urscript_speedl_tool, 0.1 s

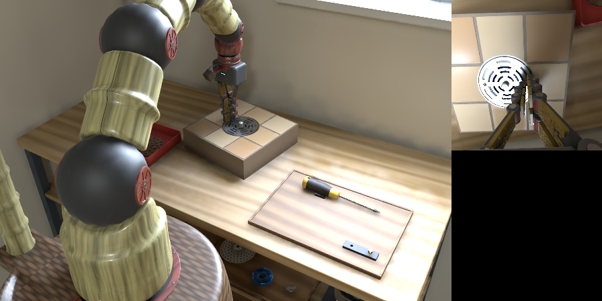R -10 757 1267, 0 100 1, -73 0 68, 2. Base. Camera 849, -2 57 82, 100 3 0

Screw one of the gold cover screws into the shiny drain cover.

speedl(in_tool([-0.002, -0.003, -0.002, 0.00, -0.01, 1.19]), a=5)
rq_move(243)
set_base([0.000, 0.000, 0.00])
